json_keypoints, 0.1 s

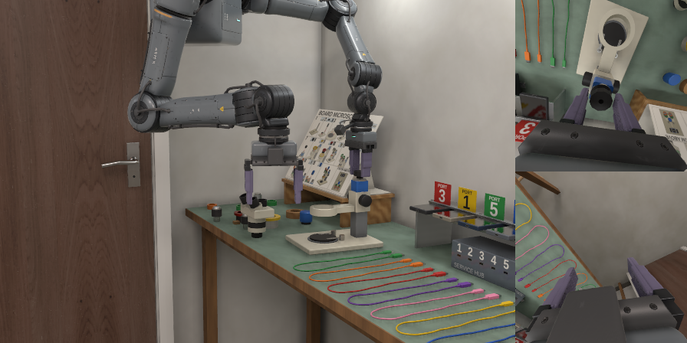R 269 -380 248, 0 0 -100, -96 -27 0, 94. L 429 204 216, 0 0 -100, -62 79 0, 45. Base. Camera 511 -1732 528, -20 97 -16, 98 20 0
{"right": {"points": [269.6, -379.7, 367.7, 324.3, -364.5, 247.6, 214.4, -394.9, 247.8]}, "left": {"points": [429.0, 203.7, 336.5, 408.8, 229.6, 216.5, 449.3, 178.2, 216.5]}, "base": [0.0, 0.0, 0.000]}

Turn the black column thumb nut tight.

{"right": {"points": [269.5, -379.7, 367.6, 324.2, -364.5, 247.5, 214.3, -394.9, 247.7]}, "left": {"points": [429.1, 203.6, 336.5, 403.9, 224.8, 216.5, 454.3, 182.8, 216.4]}, "base": [0.0, -0.1, 0.000]}
